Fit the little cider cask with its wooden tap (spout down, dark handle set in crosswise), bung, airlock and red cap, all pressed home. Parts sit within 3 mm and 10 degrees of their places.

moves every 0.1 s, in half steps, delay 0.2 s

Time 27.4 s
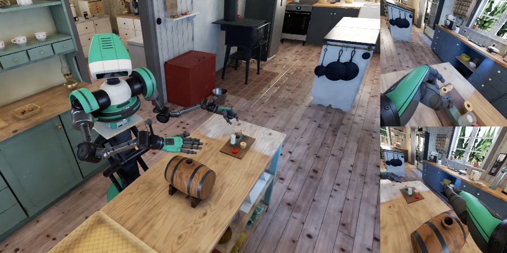C533 R483682487526586544596472499028t556604575i526640601m505653602r482645597l460621588e374679487 L563713600551555433420502441028t515483625i515424625m506457574r490460566l478461560e442720639

R544560515490484503500 L519538492
R526560509494492502500
R511542504496496501500 L500500500
hold
R500502500 L500498500
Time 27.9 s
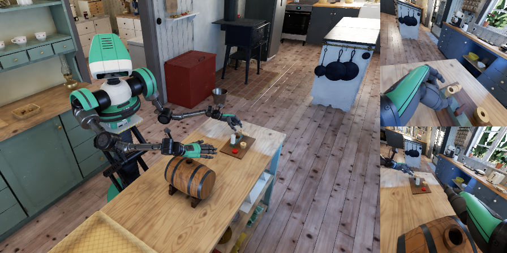C533 R497698492512591539596479520028t556603575i526640601m505653602r482645597l460621588e393672497 L571726601554557437424500435028t515483625i515424625m506457574r490460566l478461560e445720634

hold
hold
L505506493
L511516485500500497500
L513522481
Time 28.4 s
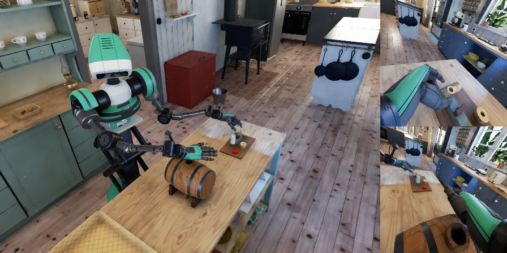C533 R498701492512592538596479521028t556603575i526641601m505653602r482645597l460621587e393672498 L571726601554557438424500435028t515483625i515424625m506457574r490460566l478461560e445720634

L514524483t500497500i500501500
L511518488t500494500i500505500
L506510492t500494500
Rl500503496 L502504496t500495500i500505500
Lt500495500i500505500
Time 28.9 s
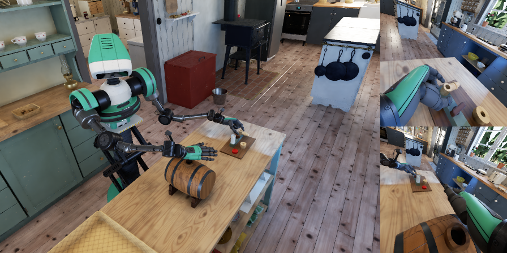C533 R498701492512592538596479521028t556603575i526641601m505653602r482645597l460622587e393672498 L574731597555556438424501435025t515480625i515425625m506457574r490460566l478461560e447719631

Lt500496500i500505500
Rl499501498 Lt500495500i500505500
Lt500495500i500506500
Lt499495500i500506500
Rl500503497 Lt500499499i500502499
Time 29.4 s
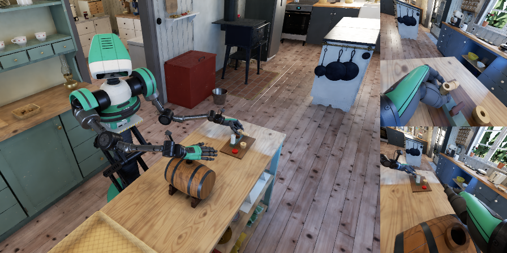C533 R498701492512592538596479521028t556603575i526641601m505653602r482645597l461622586e393672498 L574732596555556438424501435013t516473625i515433626m506457574r490460566l478461560e447719630

Lt500494498i501507498m500500499r500499499l501500499
Rl500502498 L500498500t501488496i502512496m500500497r500500497l501500497
Rl500500499 L500480500t501485496i502514496
L500456500m500500497r500500497l501500497
L496440498501502502500m500500497r500500497l501500498
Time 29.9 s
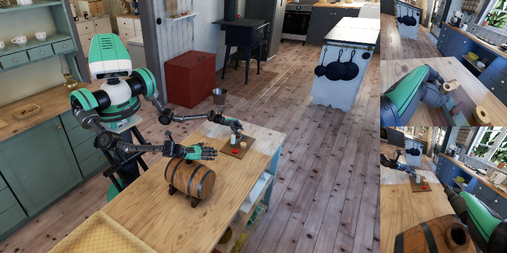C533 R498701492512592538596479521028t556603575i526641601m505653602r482645597l460624584e393672498 L574732596555556438424501435010t515471624i516436625m506456573r490460565l479461558e447719630

Rl500501499 L489438493m500500497r500500497l500500498
L469442479504504505500t502486496m500500497r500500497l500500498
Rl499502498 L446450465505506509500e487504498
Rl499502498 L428456453508506512500m500500497r500499497l500499498e487506509
L418460447509508513500e489504518
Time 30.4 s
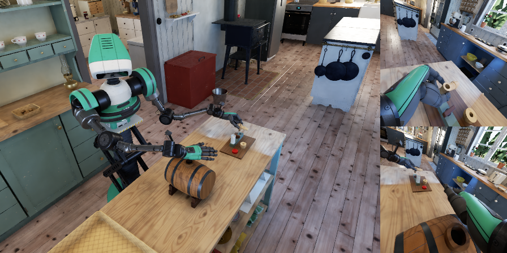C533 R498701492512592538596479521028t556603575i526641600m505653602r482645597l461623586e393672498 L571718594553558438423501436009t515470624i516436625m506456568r491460560l479461555e448718630

L412466444509508513500m500500497l500499498e488504508
L411470445510508512500m500499497r499499499e489504499
Rl500499501 L412476444510506512500e494502505
L415482444509506511500e497500505
L420490450509506508500r500499499l500499499e492502497
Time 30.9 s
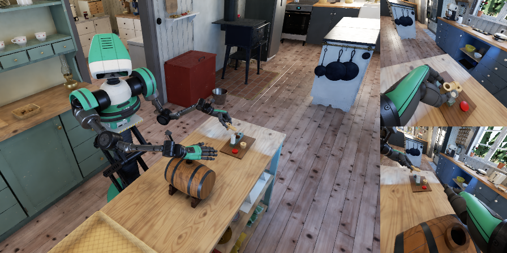C533 R498701492512592538596479521028t556603575i526641600m505653602r482645597l460624584e393672498 L549708581542568440420497440009t515470624i516436625m506456564r490459557l479459552e444720631

L428496456508504506500e487506488
L426496453507502505500e492504494
L416496445505502503500e498500501
L412500444507502502500e493502495
L412504446506502500500e491504489
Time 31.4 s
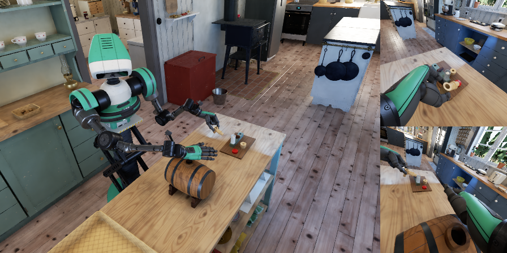C533 R498701492512592538596479521028t556603575i526641600m505653602r482645597l460623585e393672498 L527705568536575444418497443009t515470624i516436625m506455563r490458556l478458551e442721630

R499512498502500499500 L419504448504502499500e496502493
R499530498503502500500 L427504455e500500494
R499536498503502500500 L426506453500500497500e491502489
R498534501 L416512448499500496500e477508480
R498530501 L409514446498500494500e469508476
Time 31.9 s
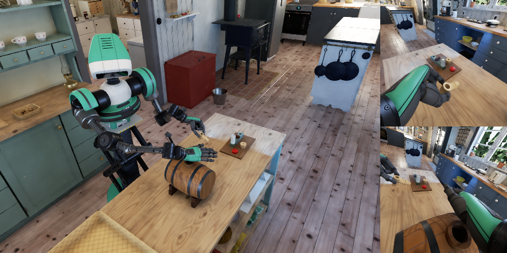C533 R497704492512591539596479520028t556604575i526641600m505653602r482645597l460623585e393673498 L504706554536577447418499443009t515470624i516436625m506455563r490458556l478458551e441721629

R497526500 L410516448496500493500e466508476
R496522501 L420516453496500493500e469506479
R495520504 L429516458493500492500e472504482
R494518505 L428520456491498492500e470502484
R492522507 L419528451491498492500e464502483
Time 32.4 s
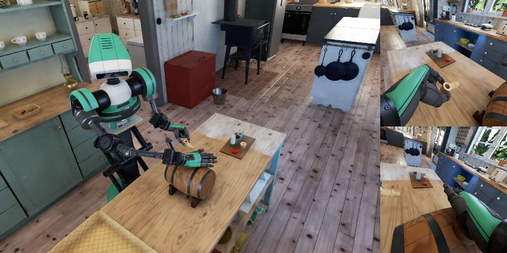C533 R497712492512591539596479519029t556603575i526641600m505653602r482645597l460623585e393677499 L482710541541574446418503442009t515470624i516436625m506455563r490458556l478458551e433723623

R492524507 L412534449489498491500e460502481
Rt499501500 L412538449487498490500e462502483
L421538454485500492500e470502484
Rt500501500 L435536461486500493500e493498482
L444538459486498493500e518494469
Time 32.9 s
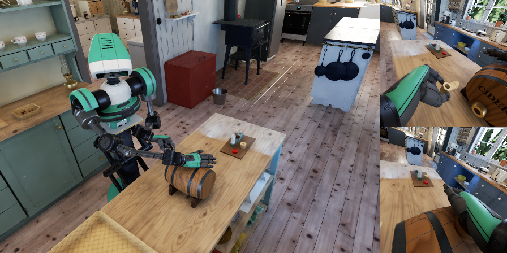C533 R496713492511592538596480521028t556604575i526641600m505653602r482645597l460623585e393676499 L460718528548564440420504440009t516470624i516436625m506455563r490458556l478458551e424723618

Rt498501500i500500499 L449540449485498492500e531486453
Rt495502500 L473534447488498495500e537482447
Rt499501500i500500499 L508520451492500497500e542478451
Rt497501500i500504495 L520508467e534484469
Rt501500500 L511502488e516492488
